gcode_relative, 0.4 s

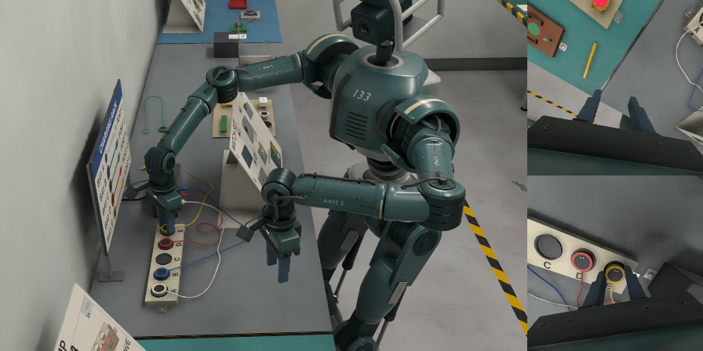R 588 -116 890, 0 1 -100, 24 -97 -1, 32. L 460 313 1045, 1 0 -100, -1 -100 0, 48. Base. Camera 895 1214 1951, -34 -76 -56, -91 41 0

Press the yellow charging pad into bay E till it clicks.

T1 G91 G1 X-0.2 Y-0.2 Z-3.1 A0.0 B0.0 C0.0 S43.4
